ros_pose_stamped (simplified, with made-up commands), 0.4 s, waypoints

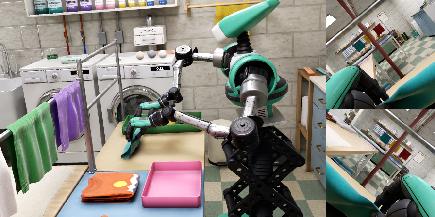R 552 15 81, 47 7 -88, 87 11 48, 0, tips 16 38 124, 22 53 125, 4 51 125, -12 50 121, -28 49 110. L 568 219 87, 48 -11 -87, -85 20 -49, 0, tips 16 -37 124, 22 -52 126, 4 -50 126, -12 -49 121, -27 -49 109. Base. Camera 330 1751 675, 6 -96 -29, -100 -4 -8
right_pose: {position: {x: 0.5518, y: 0.0154, z: 0.0815}, orientation: {x: 0.639, y: 0.728, z: 0.187, w: 0.161}}
right_gripper: {position: 0.0000}
right_thumb: {thumb_x: 0.0162, thumb_y: 0.0379, thumb_z: 0.1235}
right_index: {index_x: 0.0215, index_y: 0.0528, index_z: 0.1248}
right_middle: {middle_x: 0.0038, middle_y: 0.0508, middle_z: 0.1250}
right_ring: {ring_x: -0.0120, ring_y: 0.0501, ring_z: 0.1210}
right_little: {little_x: -0.0280, little_y: 0.0492, little_z: 0.1097}
left_pose: {position: {x: 0.5680, y: 0.2189, z: 0.0866}, orientation: {x: -0.601, y: 0.757, z: -0.200, w: 0.157}}
left_gripper: {position: 0.0000}
left_thumb: {thumb_x: 0.0162, thumb_y: -0.0367, thumb_z: 0.1244}
left_index: {index_x: 0.0218, index_y: -0.0518, index_z: 0.1260}
left_middle: {middle_x: 0.0038, middle_y: -0.0498, middle_z: 0.1259}
left_ring: {ring_x: -0.0122, ring_y: -0.0485, ring_z: 0.1215}
left_little: {little_x: -0.0272, little_y: -0.0492, little_z: 0.1093}
base: {forward: 0.0000, left: 0.0000, turn_left: 0.000}

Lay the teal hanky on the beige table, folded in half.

right_pose: {position: {x: 0.5001, y: 0.0180, z: 0.0451}, orientation: {x: 0.632, y: 0.721, z: 0.212, w: 0.186}}
right_thumb: {thumb_x: 0.0169, thumb_y: 0.0497, thumb_z: 0.1195}
right_index: {index_x: 0.0203, index_y: 0.0465, index_z: 0.1226}
right_middle: {middle_x: 0.0044, middle_y: 0.0473, middle_z: 0.1233}
right_ring: {ring_x: -0.0120, ring_y: 0.0502, ring_z: 0.1209}
right_little: {little_x: -0.0278, little_y: 0.0496, little_z: 0.1096}
left_pose: {position: {x: 0.5171, y: 0.2238, z: 0.0507}, orientation: {x: -0.595, y: 0.749, z: -0.231, w: 0.179}}
left_thumb: {thumb_x: 0.0152, thumb_y: -0.0439, thumb_z: 0.1223}
left_index: {index_x: 0.0203, index_y: -0.0456, index_z: 0.1235}
left_middle: {middle_x: 0.0044, middle_y: -0.0467, middle_z: 0.1243}
left_ring: {ring_x: -0.0123, ring_y: -0.0477, ring_z: 0.1211}
left_little: {little_x: -0.0270, little_y: -0.0498, little_z: 0.1091}
